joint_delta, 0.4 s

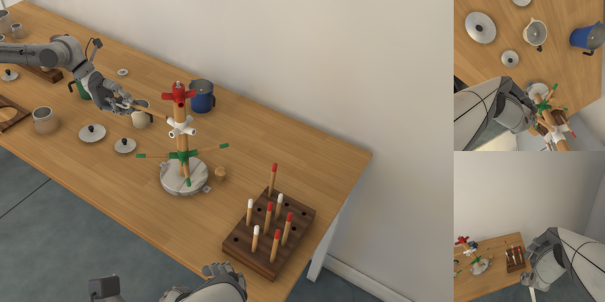R joints -27 86 30 111 -64 48 -160, 465 -400 488, 5 64 -77, 100 -9 0, 30, tips 15 28 134, 25 73 136, 7 74 135, -11 43 72. L joints 7 59 -21 113 79 -48 148, 591 305 226, 56 -82 -9, 4 -8 100, 1, tips 17 -40 134, 27 -56 135, 7 -58 135, -11 -41 63. Torso joints 902. Base. Camera 364 -648 1026, 35 60 -72, 88 -47 3

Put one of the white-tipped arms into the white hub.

R499500501500500500500500 L523486479491475486517499t502490497i497506498m500504498r500500500 B500500500
